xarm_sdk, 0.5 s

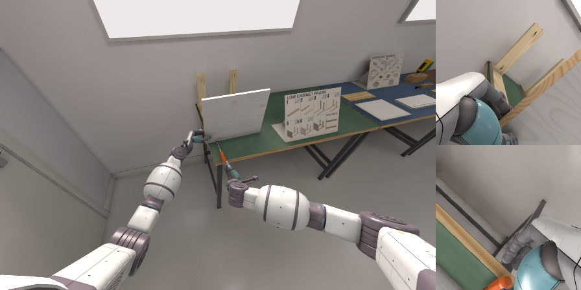R 655 -36 814, 94 34 -1, 6 -19 -98, 44, tips 21 26 154, 33 90 155, 9 90 155. L 859 96 861, 44 -87 -24, -89 -45 0, 12, tips 21 -42 153, 33 -74 154, 9 -75 154. Base. Head 2 46. Camera 127 3 1536, 70 3 -72, 4 -100 0
right.set_servo_cartesian([655.4, -36.3, 814.1, -90.7, -11.6, -69.7])
right.set_gripper_position(315)
right.move_thumb(20.8, 25.7, 153.6)
right.move_index(33.4, 90.4, 154.6)
right.move_middle(8.6, 90.0, 155.0)
left.set_servo_cartesian([859.3, 95.6, 861.2, -179.6, -76.2, -63.7])
left.set_gripper_position(86)
left.move_thumb(21.4, -41.9, 152.7)
left.move_index(33.1, -73.8, 154.4)
left.move_middle(8.7, -74.8, 153.9)
base.move(0.0, 0.0, 0.0)
head.move(2.1, 45.9)

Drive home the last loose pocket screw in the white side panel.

right.set_servo_cartesian([671.0, -29.1, 811.9, -92.4, -75.9, -68.8])
right.set_gripper_position(317)
right.move_thumb(20.9, 25.5, 153.6)
right.move_middle(8.6, 90.1, 155.0)
left.set_servo_cartesian([859.2, 94.6, 860.4, -179.5, -76.2, -63.8])
left.set_gripper_position(3)
left.move_thumb(23.6, -65.1, 144.5)
left.move_index(30.7, -57.0, 147.8)
left.move_middle(7.7, -59.5, 146.4)
base.move(0.1, -0.1, 0.0)
